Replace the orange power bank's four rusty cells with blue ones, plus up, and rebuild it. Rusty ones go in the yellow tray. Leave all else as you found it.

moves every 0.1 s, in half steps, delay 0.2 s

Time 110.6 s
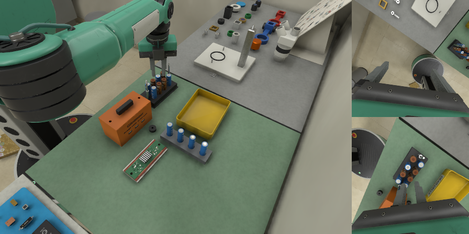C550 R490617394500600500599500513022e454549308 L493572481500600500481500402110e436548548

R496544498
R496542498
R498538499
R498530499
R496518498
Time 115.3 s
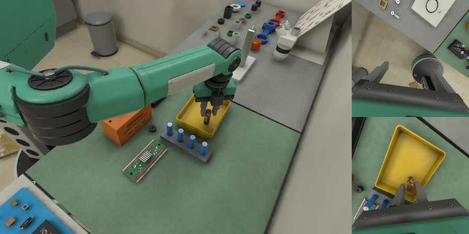C550 R531630363500600500599500514027e456563308 L493572481500600500481500402110e435548548

R472442449
R461462429
R455484417
R454502419
R463516434
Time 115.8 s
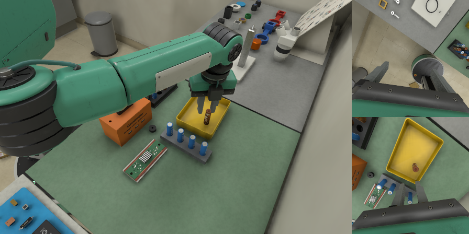C550 R525617353500600500599500513027e450555296 L493572481500600500481500402110e435548549

R476526459
R488524482
R496510494
R497500497
hold
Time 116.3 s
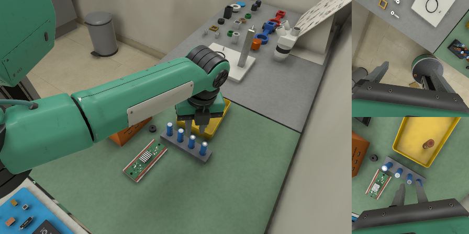C550 R518621338500600500599500514027e442556283 L493572481500600500481500402110e435548549

hold
R496518498
R494536499
R492540499
R494534498
